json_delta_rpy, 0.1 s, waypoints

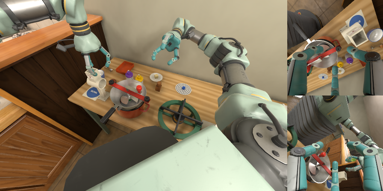R 436 -274 354, -59 79 -17, 64 59 50, 71, tips 0 -43 147, 37 22 147, -38 22 147. L 552 2 300, 0 0 -100, 81 58 0, 71, tips 0 44 147, 38 -22 147, -37 -22 146. Base. Head -24 52. Camera 96 -33 599, 56 -25 -79, -41 -91 0

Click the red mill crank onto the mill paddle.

{"done": true}
